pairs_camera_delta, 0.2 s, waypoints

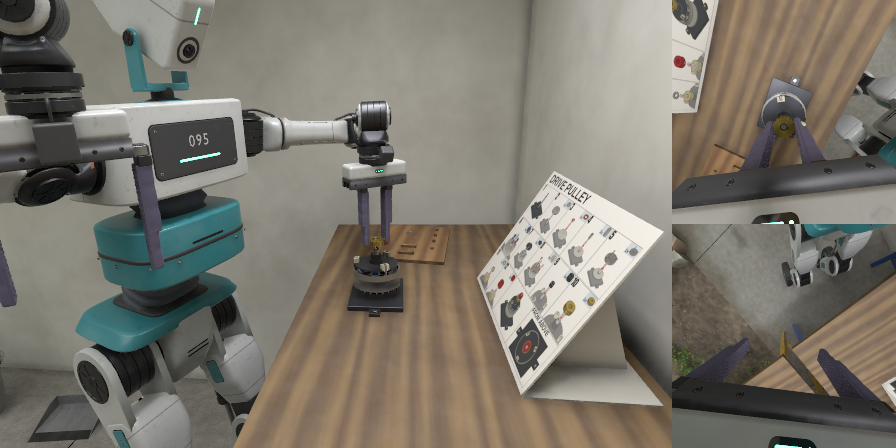R -267 52 455, 5 95 30, 82 -21 53, 128. L 87 30 934, 5 95 30, -94 15 -32, 37. Camera 1273, -5 -95 -30

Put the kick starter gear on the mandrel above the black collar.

R: position x=+0 y=+0 z=+0 rotation rx=+0.1 ry=-0.4 rz=-0.1 | L: position x=+1 y=+12 z=+4 rotation rx=-0.4 ry=-0.1 rz=+0.0 grip=-11
